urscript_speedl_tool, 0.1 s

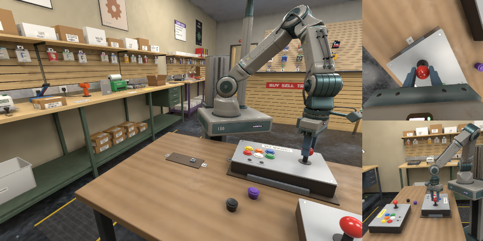R 435 284 502, 1 100 -1, -82 0 -57, 33. Base. Camera 391, -1 31 95, 100 2 0

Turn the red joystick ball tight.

speedl(in_tool([0.000, 0.000, 0.000, 0.00, 0.00, 0.27]), a=5)
rq_move(189)
set_base([0.000, 0.000, 0.00])
